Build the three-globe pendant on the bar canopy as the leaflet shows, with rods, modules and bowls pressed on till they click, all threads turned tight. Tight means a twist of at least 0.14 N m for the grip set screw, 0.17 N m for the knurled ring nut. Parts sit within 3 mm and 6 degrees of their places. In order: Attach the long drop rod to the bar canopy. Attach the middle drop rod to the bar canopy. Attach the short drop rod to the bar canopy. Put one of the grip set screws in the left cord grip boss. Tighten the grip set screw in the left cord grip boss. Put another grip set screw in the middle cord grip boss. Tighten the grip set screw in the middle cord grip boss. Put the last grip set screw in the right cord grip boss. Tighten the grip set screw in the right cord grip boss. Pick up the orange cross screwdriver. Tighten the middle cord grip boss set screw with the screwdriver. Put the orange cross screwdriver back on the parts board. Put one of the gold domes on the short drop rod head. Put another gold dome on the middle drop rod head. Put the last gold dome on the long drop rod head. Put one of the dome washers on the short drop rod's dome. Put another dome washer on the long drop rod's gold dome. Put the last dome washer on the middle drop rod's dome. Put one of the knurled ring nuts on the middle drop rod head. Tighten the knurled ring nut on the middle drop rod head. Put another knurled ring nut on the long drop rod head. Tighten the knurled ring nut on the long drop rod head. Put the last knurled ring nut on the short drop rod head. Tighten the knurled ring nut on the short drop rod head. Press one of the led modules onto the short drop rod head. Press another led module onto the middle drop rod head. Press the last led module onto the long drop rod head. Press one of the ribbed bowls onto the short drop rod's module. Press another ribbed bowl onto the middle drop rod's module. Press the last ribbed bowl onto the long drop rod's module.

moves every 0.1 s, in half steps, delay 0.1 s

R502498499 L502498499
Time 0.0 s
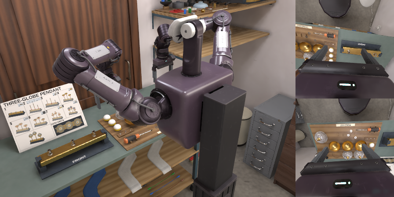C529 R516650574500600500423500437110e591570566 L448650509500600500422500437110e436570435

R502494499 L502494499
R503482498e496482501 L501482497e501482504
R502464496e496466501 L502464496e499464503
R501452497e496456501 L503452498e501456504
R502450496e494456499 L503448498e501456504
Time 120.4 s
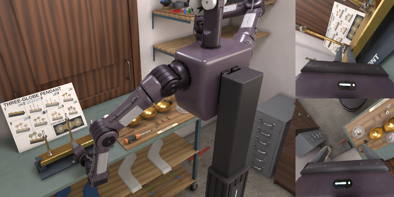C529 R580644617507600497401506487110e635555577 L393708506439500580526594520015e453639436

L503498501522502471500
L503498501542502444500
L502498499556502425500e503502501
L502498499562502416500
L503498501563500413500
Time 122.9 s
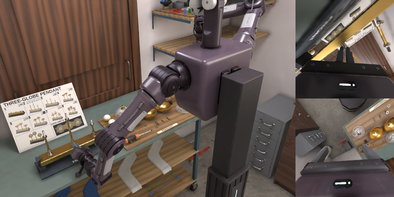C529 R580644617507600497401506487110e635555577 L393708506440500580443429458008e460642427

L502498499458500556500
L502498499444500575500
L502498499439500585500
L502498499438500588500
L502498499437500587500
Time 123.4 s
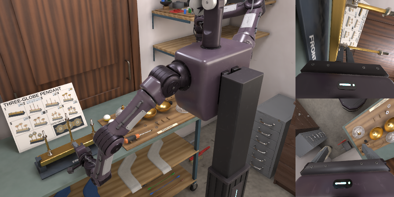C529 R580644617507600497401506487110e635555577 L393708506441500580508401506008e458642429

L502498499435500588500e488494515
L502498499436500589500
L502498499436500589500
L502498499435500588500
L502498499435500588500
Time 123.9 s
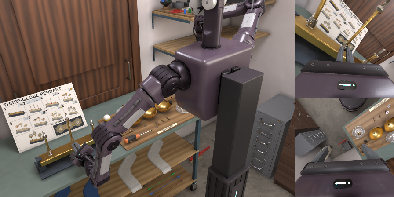C529 R580644617507600497401506487110e635555577 L393708506441500580574460554008e456641432

L502498499435500588500
L502498499436500589500
L502498499436500589500e492498517
L502498499435500588500
L502498499437500587500
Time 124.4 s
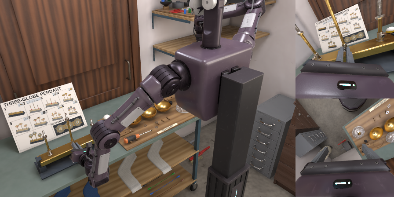C529 R580644617507600497401506487110e635555577 L393708506440500580569551551008e455640434

L502498499443500578500
L502498499452500565510
L502498499472502537507
hold
L502498499498500501500
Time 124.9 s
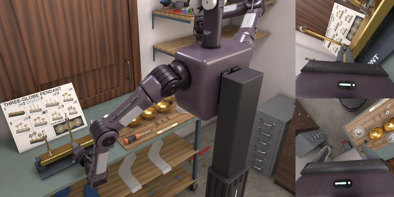C529 R580644617507600497401506487110e635555577 L393708506441500581527594520009e453639436

hold
hold
L502498499504500495500
L502498499522500471500
L503498501542500444500
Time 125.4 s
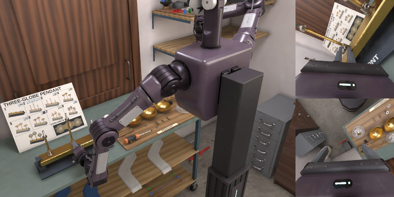C529 R580644617507600497401506487110e635555577 L393708506441500581531592523015e453639436

L503498501556500425500e503504501
L503498498561500415500
L502498499563500413500
L502498499563500413500
L502498499564500411500
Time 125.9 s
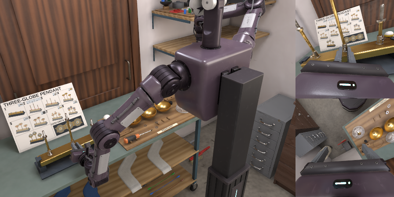C529 R580644617507600497401506487110e635556577 L393708506441500581578524558015e454640434

L502498499564500411500
L502498499565500412500
L502498499565500412500e506506498
L502500499564500411500
L502498499565500412500
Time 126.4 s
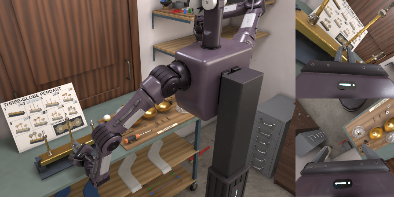C529 R580644617507600497401506487110e635556577 L393708506441500581555427540015e456641432

L503498498563500413500
L503498498562500412500
L502498499564500411500
L502498499563500413500e505504497
L502498499557500422500
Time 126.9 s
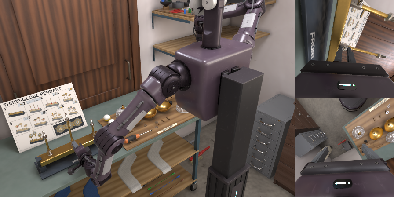C529 R580644617507600497401506487110e635555577 L393708506441500581476405482015e459642428

L502498499547500433500
L502498499527500461500
hold
hold
hold
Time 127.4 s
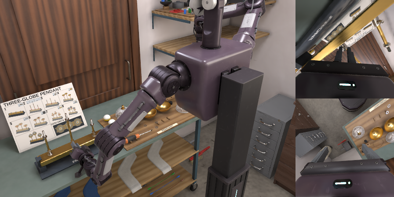C529 R580644617507600497401506487110e635556577 L393708506441500581443429458015e460642427

L503498501500500500485
hold
hold
hold
hold
hold
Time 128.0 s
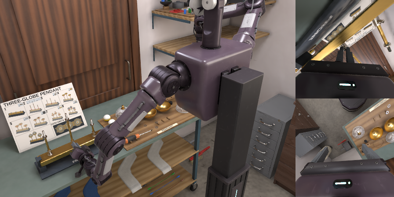C529 R580644617507600497401506487110e635556577 L393708506441500581443430458008e460642427

L502498499489500517500
L502498499469500544500
L502498499451500568500
L502498499443500580500
L501498497439500585500
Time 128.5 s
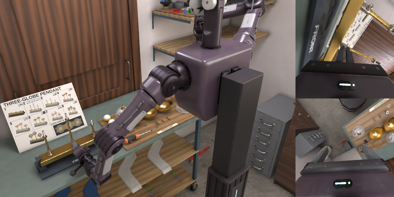C529 R580644617507600497401506487110e635556577 L393708506441500581475405482008e459642428

L501498497436500589500e489496517
L502498499436500589500
L502498499436500589500
L502498499436500589500
L502498499436500589500
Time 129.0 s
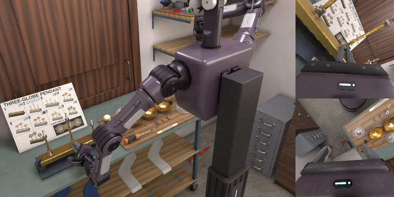C529 R580644617507600497401506487110e635555577 L393708506441500581560434544008e456641431

L502496499438500588500
L502496499438500588500
L502496499436500589500e489496517
L502496499436500589500
L502496499435500588500
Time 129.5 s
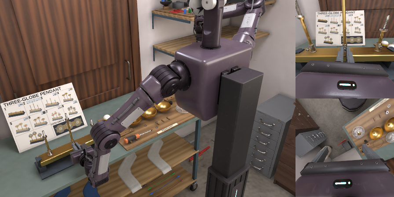C529 R580644617507600497401506487110e635556577 L393708506441500581576532556008e454640434

L502496499435500588500
L502496499440500584500
L502498499448500574500
L502498499463500553510
L502498499484500523507
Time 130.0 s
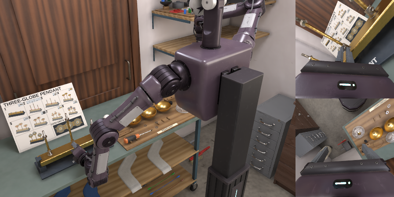C529 R580644617507600497401506487110e635556577 L393708506441500580532592524008e454640436

L502498499496500505500
hold
hold
L504498499
L504498499512500485500
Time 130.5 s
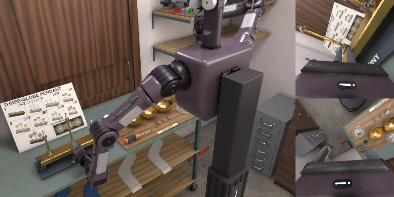C529 R580644617507600497401506487110e635556577 L393708506440500580527594520015e453639436

L502498499533500455500
L502498499549500432500e502502499
L502498499558500421500
L503498501563500413500
L503500498564500411500
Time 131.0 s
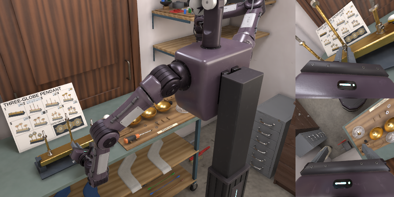C529 R580644617507600497401506487110e635555577 L393708506441500580573543554015e454640434

L503498498565500412500
L502498499565500412500e504506499
L502498499565500412500
L502498499565500412500
L503500501564500411500
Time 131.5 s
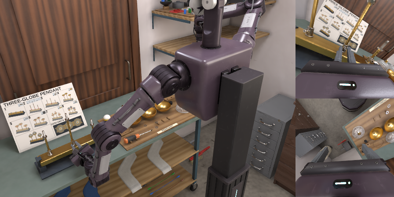C529 R580644617507600497401506487110e635555578 L393708506441500581571452552015e456641433

L502498499562500412500
L502496499563500413500
L502498499565500412500
L502498499565500412500e505504497
L502498499564500411500
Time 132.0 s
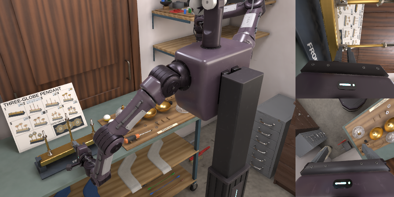C529 R580644617507600497401506487110e635555578 L393708506441500581493400494015e458642429

L502498499560500416500
L503498498553500427500
L502498499538500449485
L502498499518500476500
hold
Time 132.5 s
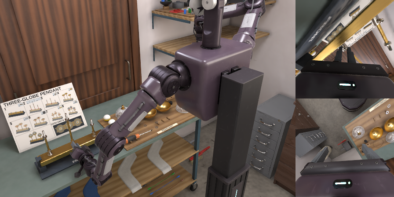C529 R580644617507600497401506487110e635555577 L393708506441500581443429458015e460643427

hold
hold
hold
L502498499488500515500
L502498499468500542500
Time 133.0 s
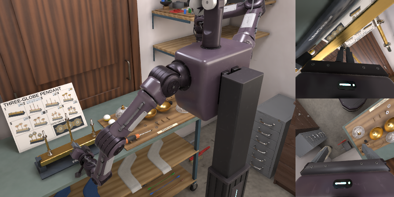C529 R580644617507600497401506487110e635555577 L393708506441500581446425460008e460643427

L502498499451500568500
L502498499441500582500e488496515
L502498499437500587500
L502498499436500589500
L502498499436500589500
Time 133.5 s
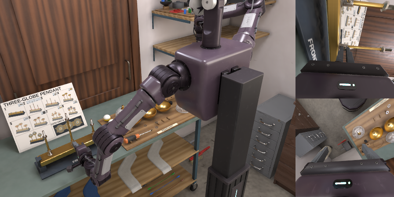C529 R580644617507600497401506487110e635555577 L393708506441500581508401506008e458641429

L502498499436500589500
L502498499436500589500
L502498499437500587500e489496517
L502498499437500587500
L502498499436500589500
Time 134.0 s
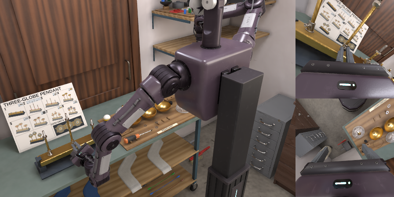C529 R580644617507600497401506487110e635555577 L393708506441500581574459554008e456641432

L502498499436500589500
L502498499435500588500
L502498499435500588500
L502498499436500589500
L502498499440500584500
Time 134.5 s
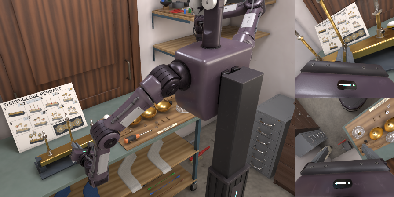C529 R580644617507600497401506487110e635555577 L393708506441500581565560548008e454640435

L502498499447500573500e491496515
L502498499462500551510
L502498499482500524507
hold
hold
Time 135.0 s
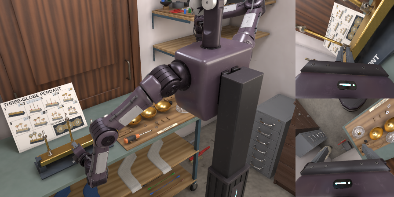C529 R580644617507600497401506487110e635555577 L393708506441500580526594520008e453639437

hold
L503500501
L503498501512500485500
L502498499532500458500
L502498499549500432500
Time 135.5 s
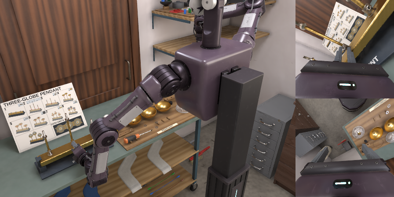C529 R580644617507600497401506487110e635555577 L392708506441500580541586530015e453640436

L503498498559500418500
L502498499563500413500
L502498499565500412500
L502498499565500412500
L502498499565500412500e503502498
